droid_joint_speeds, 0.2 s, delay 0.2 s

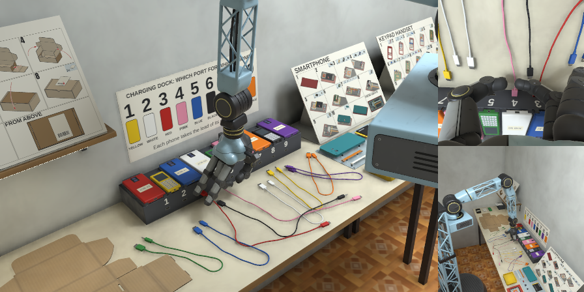R joints 13 68 0 103 -6 5 -77, 662 -135 58, 7 -2 -100, 33 95 0, 13, tips 0 -19 158, 30 122 160, 0 17 160, -30 118 162. Torso joints 793. Base. Camera 16 808 822, 52 -71 -48, -83 -55 -8

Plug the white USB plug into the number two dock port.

[0.33, -0.02, 0.03, 0.13, -0.10, -0.17, -0.06, 0.92, 0.000, 0.000, 0.000, 0.000, 0.000, 0.000, 0.000, 0.000, 0.000, 0.000, 0.000, 0.000, 0.000, 0.000, 0.000, 0.00]
